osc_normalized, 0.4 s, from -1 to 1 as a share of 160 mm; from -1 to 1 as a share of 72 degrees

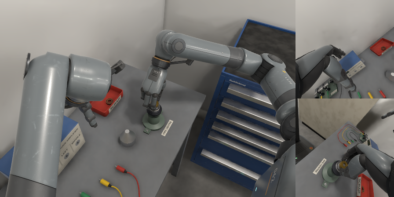R 518 -225 972, 0 0 -100, -5 100 0, 23, tips 17 29 123, 25 68 124, 6 67 124, -13 40 66. L 605 41 1149, 0 0 -100, -100 0 0, 96, tips 17 13 122, 29 -106 123, 6 -107 125, -18 -107 121. Base. Camera 264 246 1633, 33 -55 -77, -85 -53 1

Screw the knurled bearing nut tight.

[-0.001, 0.003, 0.000, 0.003, -0.005, -0.196, 0.90, 0.025, 0.138, -0.093, -0.007, -0.094, -0.041, 0.000, -0.083, -0.039, 0.000, 0.002, -0.022, 0.000, 0.000, 0.000, 0.000, 0.000, 0.000, -1.00, 0.000, 0.000, 0.000, 0.000, 0.000, 0.000, 0.000, 0.000, 0.000, 0.000, 0.000, 0.000, 0.000, 0.000, 0.000]
